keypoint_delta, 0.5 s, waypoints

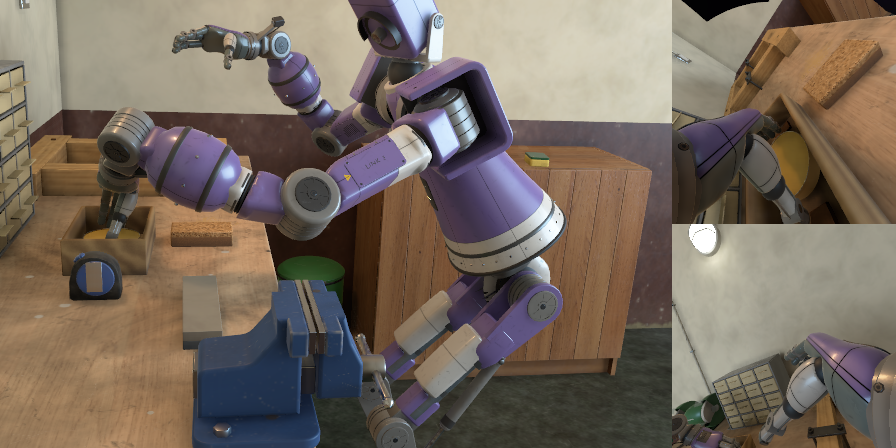R -282 126 1673, -23 35 -91, -91 -41 8, 96, tips 15 -12 123, 21 106 124, 4 106 125, -13 107 122. L -361 406 1216, -27 96 -5, 16 0 -99, 96, tips 15 18 120, 21 -112 121, 4 -112 122, -13 -113 119. Camera 438, 1 29 96, 100 -5 0

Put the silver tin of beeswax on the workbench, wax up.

R500500500 L500502500499500504501500496t500487504i500513504m500513504r500514502
